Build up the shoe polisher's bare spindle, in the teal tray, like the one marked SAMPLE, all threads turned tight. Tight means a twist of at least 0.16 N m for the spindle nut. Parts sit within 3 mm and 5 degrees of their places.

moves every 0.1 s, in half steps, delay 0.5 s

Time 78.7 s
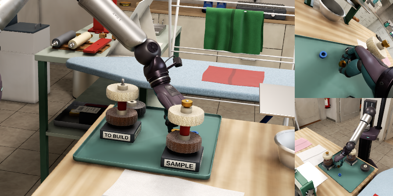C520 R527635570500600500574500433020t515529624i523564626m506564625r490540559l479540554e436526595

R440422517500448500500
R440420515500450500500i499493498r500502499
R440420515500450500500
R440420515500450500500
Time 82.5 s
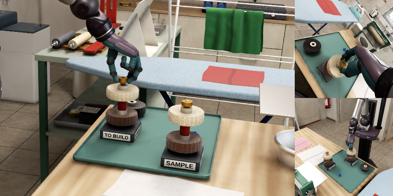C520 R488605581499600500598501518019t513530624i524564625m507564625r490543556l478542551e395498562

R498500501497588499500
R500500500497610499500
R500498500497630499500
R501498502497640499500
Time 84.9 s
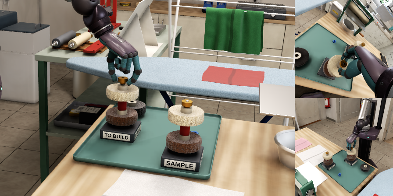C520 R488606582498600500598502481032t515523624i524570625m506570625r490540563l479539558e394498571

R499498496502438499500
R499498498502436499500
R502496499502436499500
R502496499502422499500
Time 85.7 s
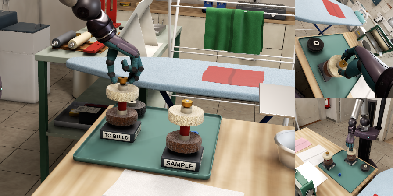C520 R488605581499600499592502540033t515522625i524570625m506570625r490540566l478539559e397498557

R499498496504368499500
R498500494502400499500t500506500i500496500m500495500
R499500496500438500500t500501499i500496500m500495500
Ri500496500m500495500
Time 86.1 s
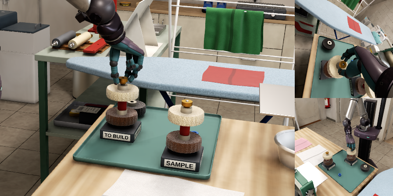C520 R489605582499600499549502587033t515522625i524570625m506570625r490540566l478539559e407505540

Ri499500500m500495500
R497500499500496500500t500505499i499499499m500499499
Rt501511498i499496499m500497498r500500498l501500498
R497500499t501516496i500493498m500494497r500500497
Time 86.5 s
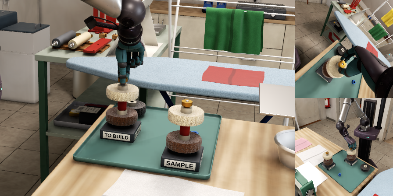C520 R489605581500600500492500600023t515527625i524566625m506564625r490540566l478539559e420514531

Rt501512497i500494498m500494497r500500497l501500497
Rr500500497
R496500501500504500500r500500497l501500498
R496500499500530500500i499494499m500495498r500500497l500500498
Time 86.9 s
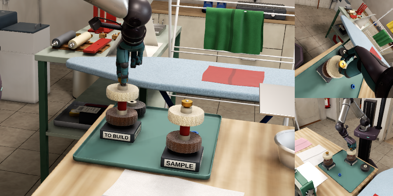C520 R489605581500600500487500599021t515528624i523565625m506563625r490540565l479539559e421515530

R496500499500562500500
R496498499500598500500t501514497i499494499m500494498r500501497l500500498
R496500501500626500500t502514496l500501498
R496500499498646501500t503514496r500501498l500501498
R496500499497650499500t504515496r499501498l500501498
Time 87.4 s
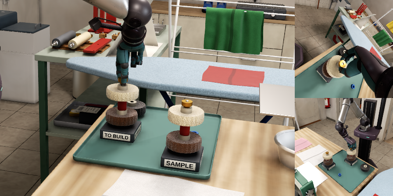C520 R489605581500600500487500599019t515529624i524565625m506562625r490540561l479539556e421515530

R496500499499630498500
R496500499499604498500
R496500499501582497500t505514496r500502499l500501499
R496500501499570498500
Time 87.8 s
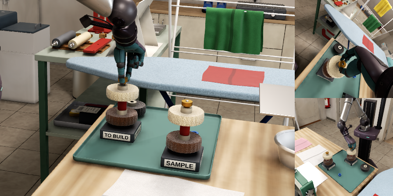C520 R489605581499600500536500593019t513529624i524563625m506562625r490541558l479540553e408505538

R496500501499564498500
R495500504499562498500e480494563
R495500504499560498500
R497500503500560500500
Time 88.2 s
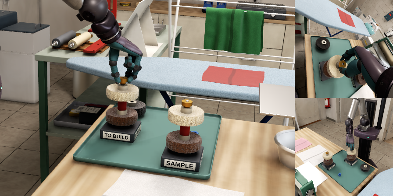C520 R489605581499600499586501550019t513529624i524564625m506563625r490542556l478541551e398499554

R497500503500558500500t505513497i499493498
R497500503500558500500
R497500503499570498500
R499500503499586498500
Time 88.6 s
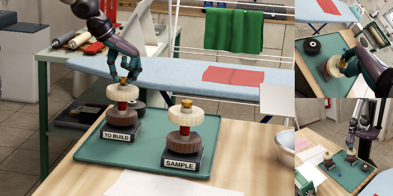C520 R489605581499600500598501518019t514530624i524564625m506563625r490543556l478542551e394498564

R499500503497604499500
R499500504497622499500
R499498504497638499500
R501498504497650499500t505513496
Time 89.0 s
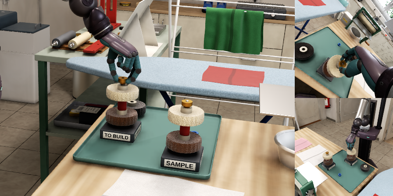C520 R488605581499600500599501487019t514530624i524564625m506563625r490543556l478542551e393498571

R501500504496654499500
R501500504496642499500e589558576
R500500506498620501500t504511497i499494498m500495498
R499500504500558500500t502504499i499498499m500498499
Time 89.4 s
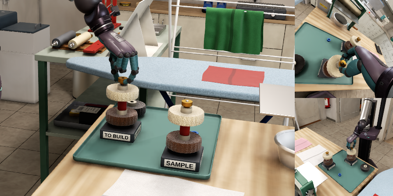C520 R488605581499600501578502438019t515530624i524565625m506563625r490543556l478542551e398500581

R501500502500492500500t500499500i500501500m500501500
R500500500500426500500t500496500i500502500m500502500
R500498500500382500500t500494500i500504500m500504500
R499498498500358500500t500494500i500505500m500506500r500499502l500499501
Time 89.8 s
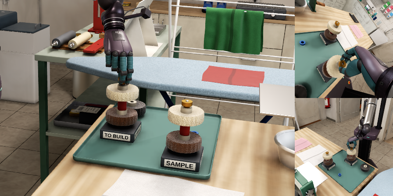C520 R488605582500600500520500402019t515530624i524564625m506563625r490543556l478542551e407506591

R497498499500348500500i500503500m500506499r500498506l501498506
R496498499500354500500t500499500m500503500r500498504l501499504
R494498500502364499500r500497504l500499503
R496498499502380499500m500499500r500498504l501499503
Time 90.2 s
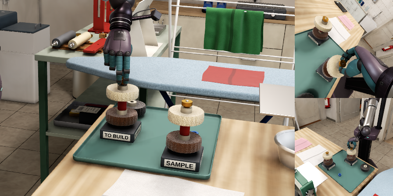C520 R489605582500600500506500400023t515528624i524567625m506565625r490543556l478542551e410508593

R497498499501400497500
R499496496501420497500l501499502
R501496496501434496500r500501502l500500502
R501496496501440497500
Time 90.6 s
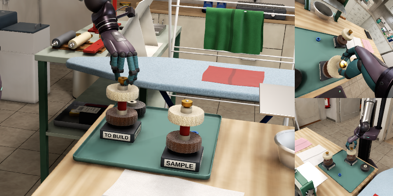C520 R489606582499600500579501439034t515523624i524571625m506572625r490541561l478540555e397499578

R501498496499442498500
R499498496499442498500
R499498498499440498500e517504441
R499498498502438499500
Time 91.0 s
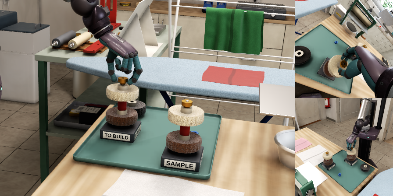C520 R488606582498600500599502483033t515523624i524571625m506571625r490539564l479539558e394498571

R499496498502436499500
R502496499502436499500
R500496500502416499500
R500496500502390499500
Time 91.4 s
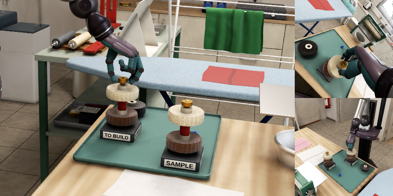C520 R489606582499600500599501514033t515523624i524571625m506571625r490540566l479539559e395498564

R500496500504364499500
R501496497504352499500t500501500i500498500m500498500
R499498496504356499500t500504500i500495500m500496500e600574417
R498500494502372499500t500501500m500496500
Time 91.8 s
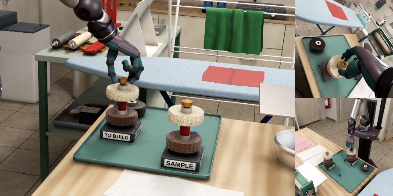C520 R488606582499600499589502545033t515523624i524571625m506571625r490540566l479539559e398499554

R498502494502406499500t500499500i500495500m500496500
R497502497500444500500i500495500m500496500
Ri500495500m500496500
Ri500495500m500496500
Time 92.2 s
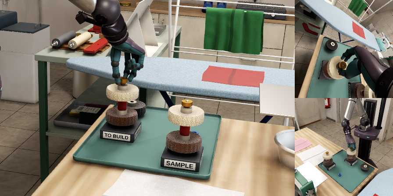C520 R489605582499600500536501593032t515523624i524570625m506570625r490540566l479539559e412509534

Ri499500500m500496500
Rt500502500i499498499m501500500
Rt500507499i499496499m500498499r500500499l500500499
R499500498500506500500t501512498i499493498m500496498r500500497l501500497
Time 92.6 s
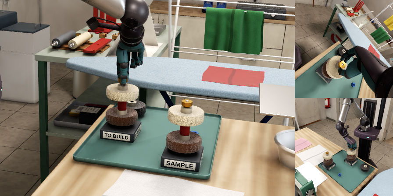C520 R489605582500600500488500599027t515522624i524564626m506565625r490540566l479539559e421515530

R499498498500532500500t501513497i499492498m500494498
R500498500500564500500r500500497l501501497
R498498501500602500500t501512497i499490497m500493497r500500497
R498500501500630500500l500500498
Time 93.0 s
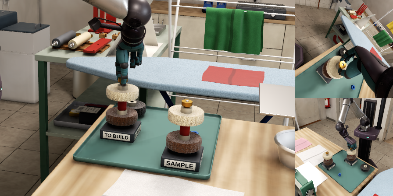C520 R489605582500600500486500599025t515523624i524563625m506563625r490540566l479539559e421515530

R497500499497646499500t502513497i498492498m499494498r500500497l500500498
R497500499497648499500l500500498
R497500497499626498500r500501497l500501498
R497498497501602497500
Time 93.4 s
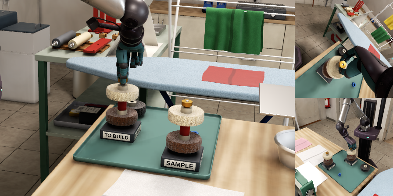C520 R489605582499600500499500600020t515527624i524562626m507562625r490540563l479539556e418513531

R497500499501580497500
R496500499499570498500t504513497i499492497r499501499l500501499
R496500499500564500500
R496500501500562500500e481492566
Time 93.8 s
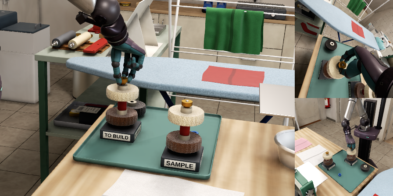C520 R489605582499600499564501577020t514526624i524560626m506561625r490540559l479540554e404503543

R496498501500560500500r500501499l500501499
R496500501498560501500
R496500501498558501500
R496500501498560501500
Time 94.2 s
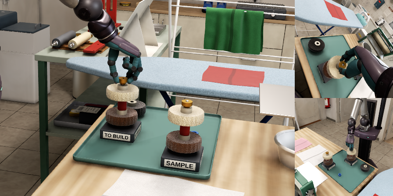C520 R489606582499600500595501532019t514527624i524561626m506561625r490541557l478541552e396498560

R496500501497574499500
R498498501497592499500e515510558
R498498501496610499500
R498498501496628499500t505511497i497490497m500492497r500501500
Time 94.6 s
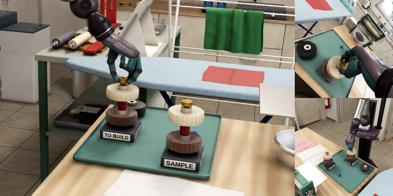C520 R489606582499600501600501500019t514527624i525560625m506562625r490542556l478542551e394498569

R498498501496642499500
R499498503496650499500
R497498503496650501500
R498498505496636501500
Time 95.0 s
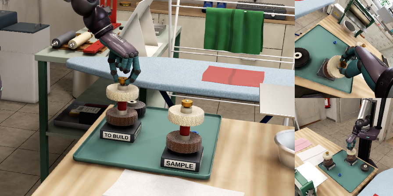C520 R489606582499600502592502461019t514528624i525561625m506562625r490542556l478542551e395499577

R498500505498604501500t502508498i499494498m500496498
R498500505498538501500t500502500i500498500m500499500
R499498504500472500500t500498500i500501500m500501500
R499498503501410502500t501496500i500503500m500502500
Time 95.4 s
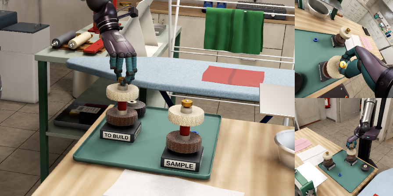C520 R489605581500600501542501409019t515527624i523561626m506561625r490543556l478542551e405505590

R499500503501374502500t501493500i500507499m500507499r500500501l500500501
R499500503500352500500t500497500i499509499m501507499r500498503l500498503
R496498501498348501500i500506500r500497504l501498505
R494498502500356500500r500497504l500499503
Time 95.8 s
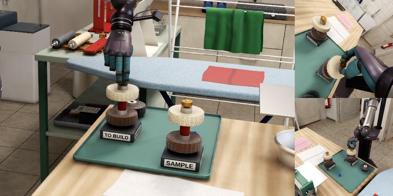C520 R489606581500600500495500400021t514527624i524562626m505563626r490543556l478542551e411509595

R494498502500366500500r500499506l501498503
R496498501499384498500m500499501l501499503
R497498499499406496500l501499504
R499496496499424496500r500500502l500500502
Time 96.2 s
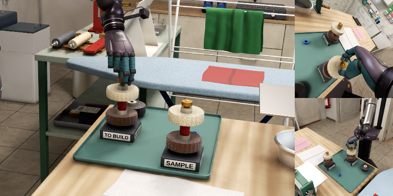C520 R489606582500600501545501411032t515521624i524569625m505569625r490542557l478542552e403503588

R499498496499436498500r500500501l500500502
R499496496499440498500l500500501
R499498496499440498500
R499498498501440497500e512502440
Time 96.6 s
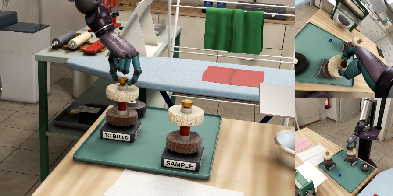C520 R489606582498600501595502470034t515522624i524571626m506571625r490540565l479539557e394498574

R499498498502438499500
R499496498502438499500
R499496498502436499500
R499496498502430499500
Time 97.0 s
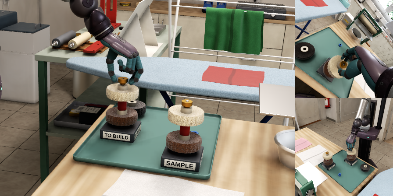C520 R489606582499600500600501505034t515522624i524571626m506570626r490540566l478539560e395498566

R500498500502406499500e546526415
R500496500502378499500
R500496500504358499500
R499496498504352499500t500504501i500494500m500494500
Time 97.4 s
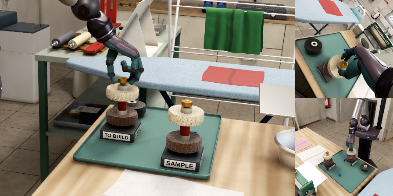C520 R489606582499600499595501533034t515522624i524571626m506570626r490540566l478539560e397498558

R498498494504362499500
R498500494502384499500t500499500i500494499m500494499
R499500496500422500500i500494500m500494500
Ri500495500m500495500
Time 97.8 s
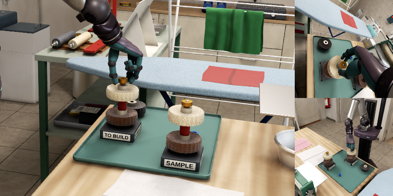C520 R489606582498600499571502570034t515522624i524571626m506570626r490540566l478539560e403501546

R497500499500482500500i500495500m500495500
Rt500502500i499498499m500499499
Rt500507499i499496498m500497498r500501499l501500499
Rt501511498i499494498m500495498r500500497l501500497
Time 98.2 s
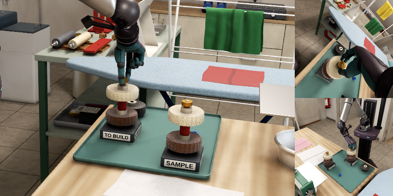C520 R489605582500600500505500600026t515523625i524565625m506565625r490540566l478539560e417511533

Rt501514497i499492498m500493497
R497500499500514500500t501512497r500500497l501500497
R497500499498544501500t501513497i498491497m500493497r500500497l501500497
R499498498498582501500r500500497
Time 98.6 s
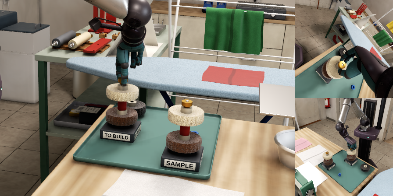C520 R489605582500600500486500599023t515523624i524562626m506560625r490540566l478539560e421515532

R499498498498616501500r500500497l500500498
R499500496499638498500r500501497l500500498
R499500496499648498500
R496500495499642498500
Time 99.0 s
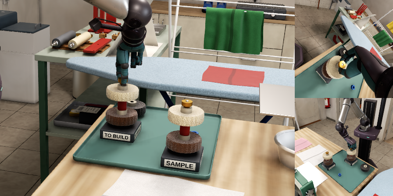C520 R489606582500600500489500599020t515526624i524561626m506560625r490540562l479539556e420514532

R496500495499618498500t504513497i499492498r499501498l500501499
R497500497499592498500
R495500498501574497500
R495500498499566498500t505513497r500502499l500501499
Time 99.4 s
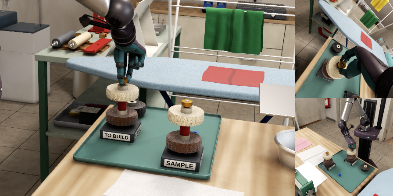C520 R489606582499600499537501593019t514526624i524561625m507559625r491540559l479539554e411507538

R496500499500564500500
R494500500500562500500e481494564
R494500502500560500500
R494500502500560500500
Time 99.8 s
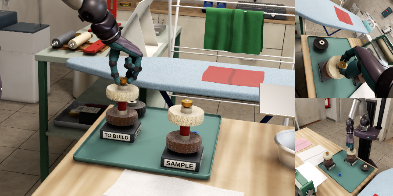C520 R489606582499600499587501550019t514526624i524561625m507560625r490541557l479540552e399499553

R494500502500560500500e493502551
R496500501498562501500
R496500501497578499500
R496500501497596499500
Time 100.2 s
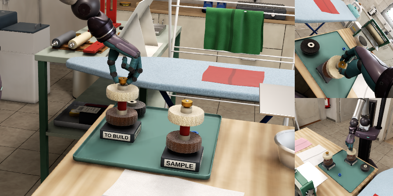C520 R489606581499600500599501513019t515526624i525561626m507560625r490543556l478541551e395498566

R496500501497616499500
R496498501496632499500
R496498501496646499500
R497498503496652499500
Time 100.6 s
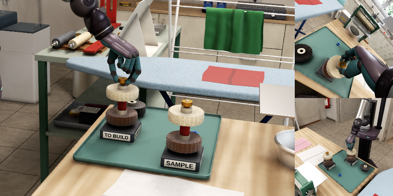C520 R489606581499600501598501482019t514527624i525561626m507560625r490543556l478541551e394498573

R498500505498650501500
R498500505498636501500
R498500505498598501500t503507499i499495499m499496499
R499500504498538501500t501500500i500499500m500499500
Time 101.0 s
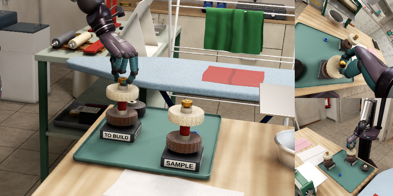C520 R489606581499600501570501429019t515526624i525561626m507560625r490543556l478541551e400501585

R499500504500472500500t500498500i500502500m500502500
R501500502501416502500t500496500i500504499m501503499
R499500503501380502500t500493500i500510499m500509499r500499502l500500502
R501498502500364500500t501497500i499509499m500510499r500500504l500499503
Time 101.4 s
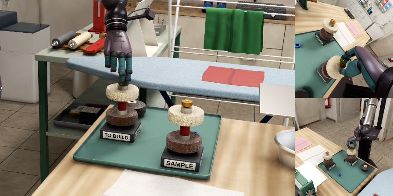C520 R489606581500600500509500400019t514526624i524561626m507560625r490543556l478541551e409508595

R498498501500356500500t501501500i499505500m500507500r500499503
R496498501500354500500m500502500r500498507l501499505
R496498501500362500500i500499500
R496498501499382498500i500499500m500499500r500499505l500500503
